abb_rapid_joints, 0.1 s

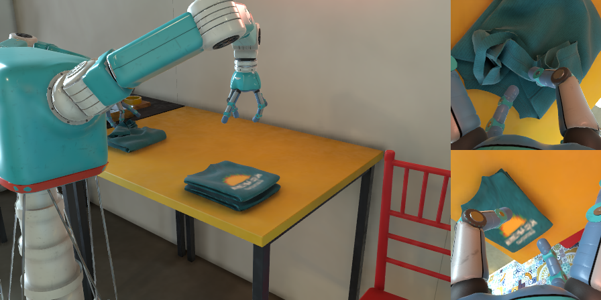R joints 123 81 -119 104 -64 75 -61, 450 -368 185, 1 0 -100, 11 -99 0, 48, tips 0 -31 123, 96 0 108, 0 30 123, -96 0 109. L joints 72 74 -77 118 -78 54 -31, 408 205 51, 1 -45 -89, 10 -89 45, 23, tips 0 14 123, 97 0 108, 0 -22 123, -102 0 103. Torso joints 371. Base. Camera -440 -1147 534, 67 65 -36, 69 -72 -1
T_ROB_R: MoveAbsJ [122.8,81.0,-118.9,104.0,-64.3,74.6,-61.4], vmax, fine, tool0;
T_ROB_R: g_MoveTo 47.6;
T_ROB_R: Set_thumb [0.0,-30.5,123.4];
T_ROB_R: Set_index [96.3,0.0,108.5];
T_ROB_R: Set_middle [0.0,30.5,123.4];
T_ROB_R: Set_ring [-95.9,0.0,108.6];
T_ROB_L: MoveAbsJ [71.9,73.9,-76.7,117.9,-77.8,53.6,-31.0], vmax, fine, tool0;
T_ROB_L: g_MoveTo 22.5;
T_ROB_L: Set_thumb [0.0,13.5,123.2];
T_ROB_L: Set_index [96.5,0.0,107.6];
T_ROB_L: Set_middle [0.0,-22.4,122.7];
T_ROB_L: Set_ring [-101.9,0.0,102.7];
Set_torso [371.5];
Set_base [0.0,0.0,0.0];

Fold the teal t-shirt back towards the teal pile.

T_ROB_R: g_MoveTo 47.9;
T_ROB_R: Set_thumb [0.0,-31.3,123.5];
T_ROB_R: Set_index [96.4,0.0,108.7];
T_ROB_R: Set_middle [0.0,31.2,123.0];
T_ROB_R: Set_ring [-95.3,0.0,109.4];
T_ROB_L: MoveAbsJ [72.7,73.7,-77.0,118.1,-78.7,54.7,-29.9], vmax, fine, tool0;
T_ROB_L: g_MoveTo 25.2;
T_ROB_L: Set_thumb [0.0,12.9,123.2];
T_ROB_L: Set_index [97.1,0.0,106.8];
T_ROB_L: Set_middle [0.0,-25.4,122.7];
T_ROB_L: Set_ring [-101.6,0.0,103.3];
